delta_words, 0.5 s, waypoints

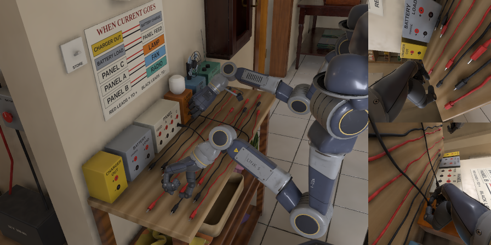R -16 729 1239, -57 76 30, -47 0 -89, 2, tips 18 35 106, 19 57 108, 6 46 62, -10 44 55, -22 42 51. L -80 714 741, -25 84 -48, 88 0 -47, 8, tips 18 -30 106, 18 -63 108, 6 -44 74, -10 -40 66, -21 -39 59. Base. Camera 757, -4 52 85, 100 7 0

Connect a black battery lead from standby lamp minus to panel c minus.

R left 11 up 4 away 7 tipaway 4 tipleft 8 close 2t502519488i503482487m500500500r500500500l500500500 L right 0 open 1t501500500i500500499m500500500r500500500l500500500 B500500500
